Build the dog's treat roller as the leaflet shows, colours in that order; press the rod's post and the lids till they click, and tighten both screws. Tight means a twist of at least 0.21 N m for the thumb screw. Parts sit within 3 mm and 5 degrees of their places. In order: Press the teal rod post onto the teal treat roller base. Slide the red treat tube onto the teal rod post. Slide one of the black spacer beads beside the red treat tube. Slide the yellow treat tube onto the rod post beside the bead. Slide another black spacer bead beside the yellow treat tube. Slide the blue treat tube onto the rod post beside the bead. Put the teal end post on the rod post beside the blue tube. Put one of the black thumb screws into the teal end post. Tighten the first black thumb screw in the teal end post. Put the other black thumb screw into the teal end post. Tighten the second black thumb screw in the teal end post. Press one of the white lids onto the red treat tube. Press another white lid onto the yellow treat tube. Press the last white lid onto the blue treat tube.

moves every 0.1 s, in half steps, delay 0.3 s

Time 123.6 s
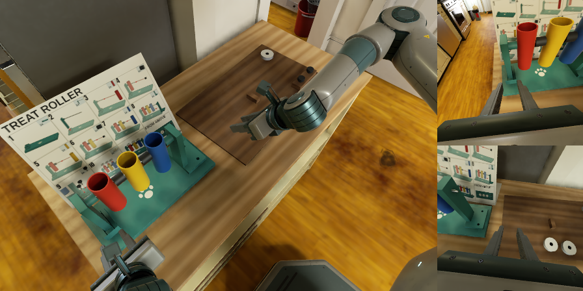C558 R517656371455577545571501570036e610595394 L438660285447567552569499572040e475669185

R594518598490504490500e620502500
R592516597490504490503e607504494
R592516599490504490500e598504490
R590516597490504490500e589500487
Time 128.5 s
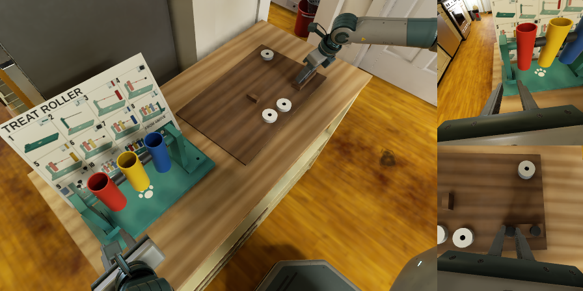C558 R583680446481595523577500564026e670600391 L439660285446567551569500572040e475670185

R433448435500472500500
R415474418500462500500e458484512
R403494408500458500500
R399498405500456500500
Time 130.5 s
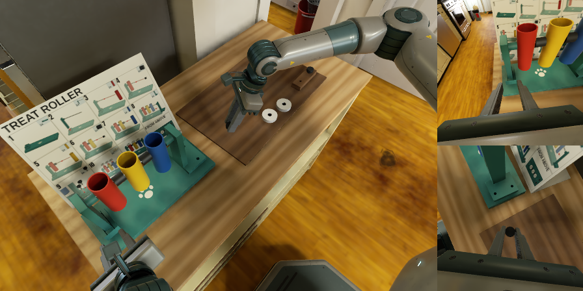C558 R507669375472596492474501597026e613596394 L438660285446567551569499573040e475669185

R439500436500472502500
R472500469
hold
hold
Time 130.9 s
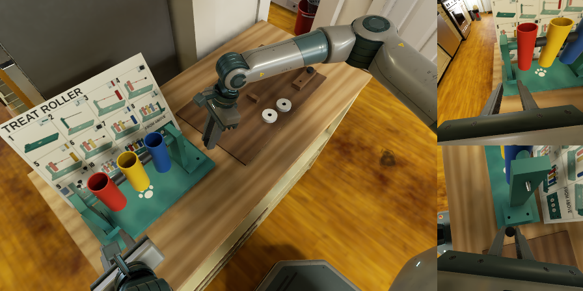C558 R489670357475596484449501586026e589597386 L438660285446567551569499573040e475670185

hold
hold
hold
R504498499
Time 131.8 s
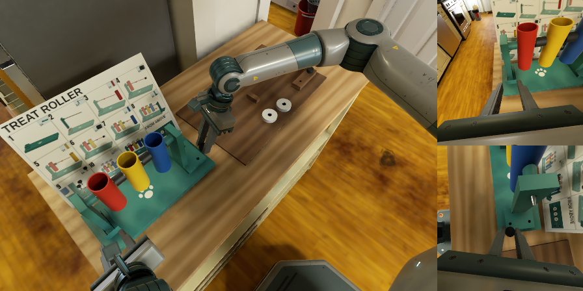C558 R488670356475595484447500585026e589598386 L438660285446567551569499572040e475670185

R483504485
R476506480
R476510482
R486512488
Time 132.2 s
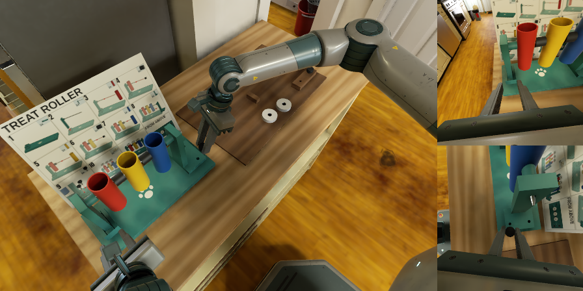C558 R488670356475595484448501585026e588598386 L438660285446567551569499572040e475670185

R495514495
hold
R502504500
R502500500
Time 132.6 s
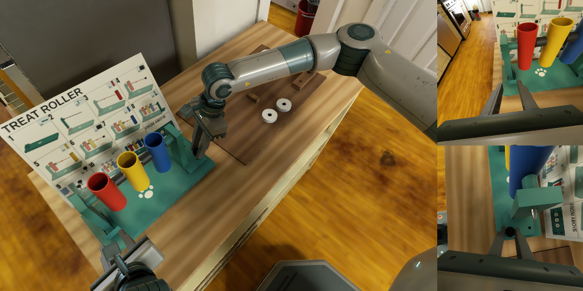C558 R483673353475595484447501585026e583600383 L438660285446567551569499572040e475670185

hold
hold
hold
R504500499
R504502499
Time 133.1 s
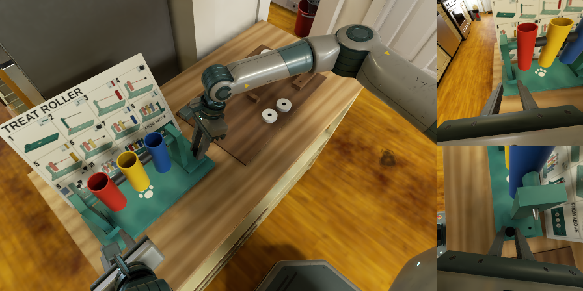C558 R483673353475595484447500585026e583600383 L438660285446567551569499572040e475670185

R504506499
R502508500
R502510500502500500500
R502510500
R504512499
R504510499
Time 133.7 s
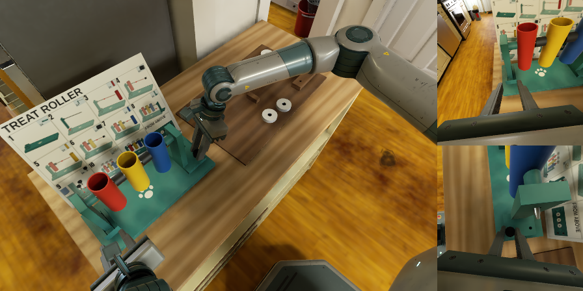C558 R483675353475595484447501585026e583601383 L438660285446567551569499572040e475670185

R504510499
R502510500
hold
R502498500
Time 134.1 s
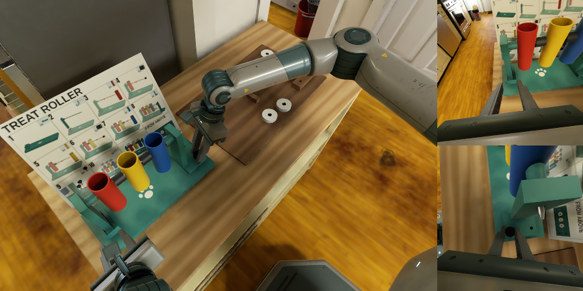C558 R483677353475596485447500585026e583602383 L438660285446567551569499572040e475670185

hold
hold
hold
hold
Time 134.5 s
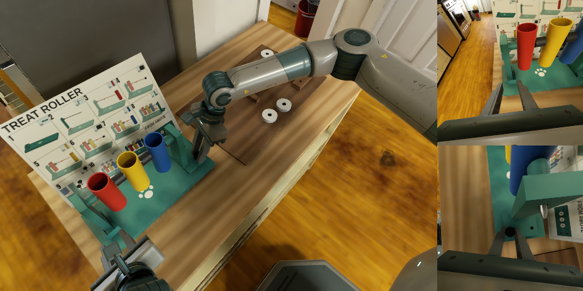C558 R484678353475596485447500585026e583602383 L438660285446567552569499572040e475670185

hold
R502500500498500500506
R502502500496506501500
R502502498489538496500
R502504498477576488500
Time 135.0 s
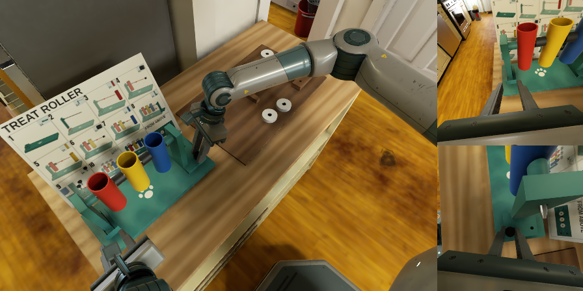C558 R484678353475596485447500585026e583602383 L438660285446567551569499572040e475670185

R502502498470602483500
R504502497466612482500
R504500497466614482500
R502500498466616482500e498496498
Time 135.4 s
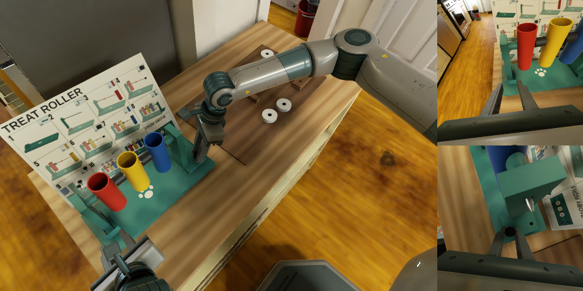C558 R484678353474595485474508596027e583603383 L438660285446567551569499572040e475670185

R502498498466614482500
R502498498466614482500
R502498498466614482500
R502498498466614482500
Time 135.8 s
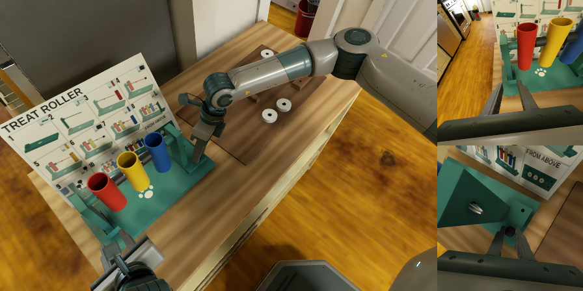C558 R484679353474595485551527582027e583601383 L438660285446567551569499572040e475670185

R502496498468614484500
R502496498470614481500
R502496498470614481500e491492496
R502496498468614482500
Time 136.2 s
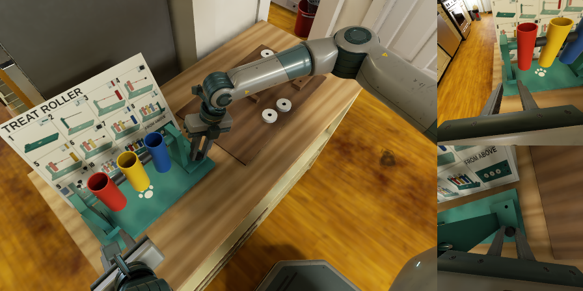C558 R484679353474595484590529531027e583601383 L438660285446567551569499572040e475670185

R502496498468614482500
R502496498470608481510
R502496500479574486500
R502494500491530494500
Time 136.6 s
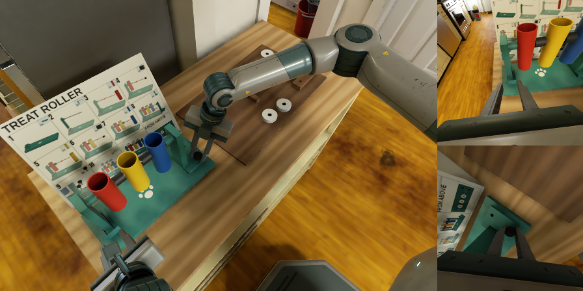C558 R484679353474595485586516451027e583600383 L438660285446567551569499572040e475670185

R502496500507470505500
R502496500521422514500
R502498500530392519500e496504499
R504498499532382520500
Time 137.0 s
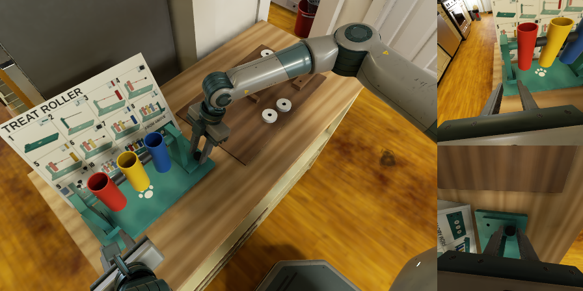C558 R483678353475595484571508430038e583599383 L438660285446567551569499572040e475670185

R504498499532380520500
R504498499532380520500
R502500500532380520500
R502500500532380520500
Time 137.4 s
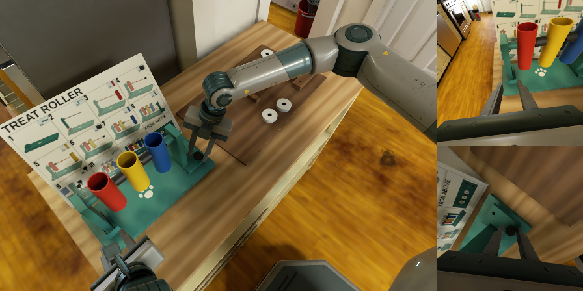C558 R483678353474595485596524485038e583600383 L438660285447567551569499572040e475670185

R502498500532380520500
R502498500532380520500
R504498501532380520500e493504497
R502498500532380520500
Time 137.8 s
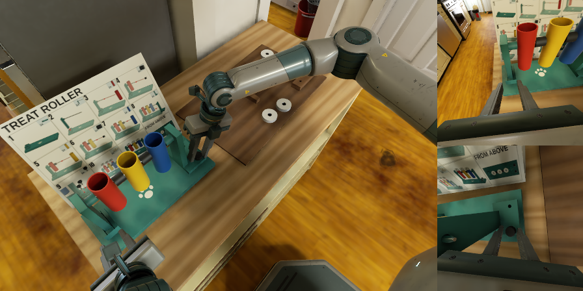C558 R483678353474595484569530565038e583602383 L438660285446567551569499572040e475670185

R502496500532380520500
R504498499532380520500
R504498499532380520500
R504498499532380520500
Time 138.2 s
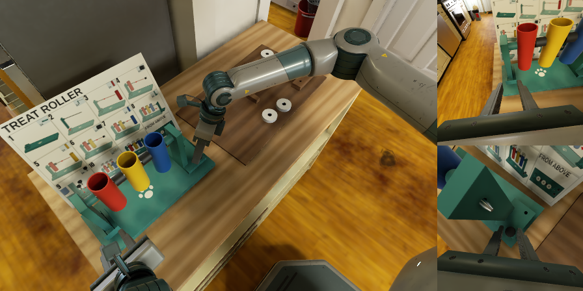C558 R484678353474595484502517598038e583602383 L438660285446567552569499572040e475669185

R502498500532380520500
R502498500532380520500
R502498500532380520500
R502498500532380520500
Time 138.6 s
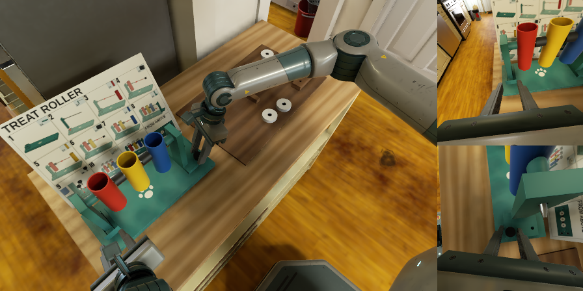C558 R484678353474595484440498580038e584603383 L438660285446567551569499572040e475669185

R502498500532380520500e493498497
R504498499532380518500
R502498500532380520500
R502496502532380520500
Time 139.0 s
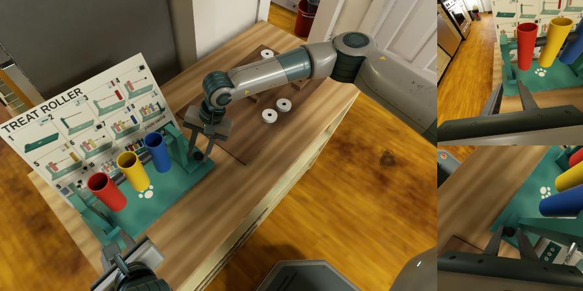C558 R484678353474595484404477516038e584605383 L438660285446567551569499572040e475669185

R502498502532380520500
R504498501534380520500
R504498499534380520500
R504498499532386518500
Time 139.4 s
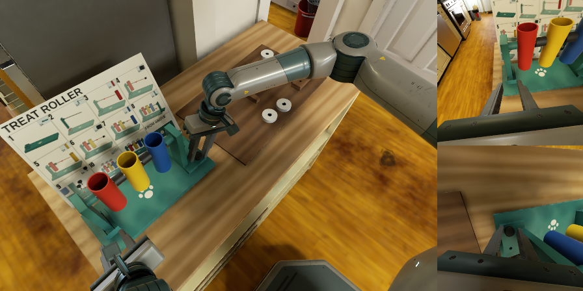C558 R484678353475595484424470443038e583605383 L438660285447567551569499572040e475670185

R502498500521422512500
R502498500509468504486
R502498500491530496500
R502498500479578488500e495498497
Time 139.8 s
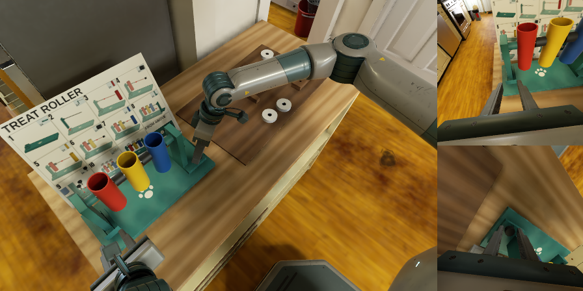C558 R484678353475596485485480403038e584605383 L438660285446567551569499572040e475670185

R502498498470608483500
R502498498468618482500
R502498498466620482500e500498500
R502498498466620482500
